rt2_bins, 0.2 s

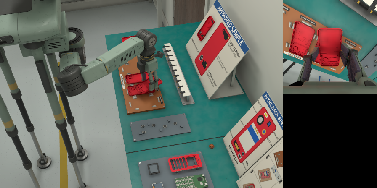R 554 -165 68, 1 0 -100, 45 -89 0, 64. Base. Camera 366 -1396 1203, 9 71 -70, 98 -17 -5

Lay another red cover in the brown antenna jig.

0 119 109 123 128 128 98 139 128 128 128
